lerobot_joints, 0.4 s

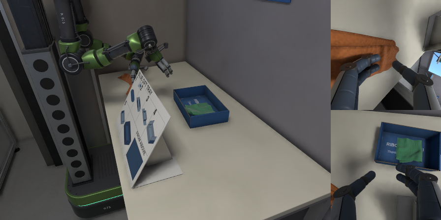R joints 15 -12 123 44 -99 66, 462 -224 201, 50 0 -87, 16 -98 9, 42, tips 0 -30 145, 12 29 147, -12 29 146. L joints -4 -5 77 75 -103 68, 325 15 42, -23 -61 -76, -28 -71 65, 25, tips 0 22 146, 12 -20 147, -12 -20 147. Torso joints 747. Base. Camera 156 -1223 625, 24 81 -53, 95 -30 -4
{"right_j1.pos": 14.6, "right_j2.pos": -12.3, "right_j3.pos": 123.2, "right_j4.pos": 43.9, "right_j5.pos": -98.8, "right_j6.pos": 66.2, "right_grip.pos": 33, "right_thumb_x.pos": 0.0, "right_thumb_y.pos": -30.5, "right_thumb_z.pos": 145.3, "right_index_x.pos": 11.5, "right_index_y.pos": 28.7, "right_index_z.pos": 146.6, "right_middle_x.pos": -11.5, "right_middle_y.pos": 29.0, "right_middle_z.pos": 146.5, "left_j1.pos": -3.6, "left_j2.pos": -5.3, "left_j3.pos": 76.7, "left_j4.pos": 74.9, "left_j5.pos": -103.2, "left_j6.pos": 67.6, "left_grip.pos": 20, "left_thumb_x.pos": 0.0, "left_thumb_y.pos": 21.9, "left_thumb_z.pos": 145.6, "left_index_x.pos": 11.5, "left_index_y.pos": -20.3, "left_index_z.pos": 147.0, "left_middle_x.pos": -11.5, "left_middle_y.pos": -20.5, "left_middle_z.pos": 146.6, "t1.pos": 746.9, "forward.pos": 0.0, "left.pos": 0.0, "turn_left.pos": 0.0}

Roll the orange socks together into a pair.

{"right_j1.pos": 14.6, "right_j2.pos": -12.3, "right_j3.pos": 123.2, "right_j4.pos": 43.9, "right_j5.pos": -98.8, "right_j6.pos": 66.2, "right_grip.pos": 34, "right_thumb_x.pos": 0.0, "right_thumb_y.pos": -30.7, "right_thumb_z.pos": 145.6, "right_index_x.pos": 11.5, "right_index_y.pos": 28.8, "right_index_z.pos": 146.7, "right_middle_x.pos": -11.5, "right_middle_y.pos": 29.8, "right_middle_z.pos": 146.9, "left_j1.pos": -14.2, "left_j2.pos": -9.5, "left_j3.pos": 89.4, "left_j4.pos": 64.4, "left_j5.pos": -94.3, "left_j6.pos": 76.2, "left_grip.pos": 20, "left_thumb_x.pos": 0.0, "left_thumb_y.pos": 22.0, "left_thumb_z.pos": 145.5, "left_index_x.pos": 11.5, "left_index_y.pos": -20.2, "left_index_z.pos": 147.1, "left_middle_x.pos": -11.5, "left_middle_y.pos": -20.9, "left_middle_z.pos": 146.6, "t1.pos": 746.9, "forward.pos": 0.0, "left.pos": -0.1, "turn_left.pos": 0.0}
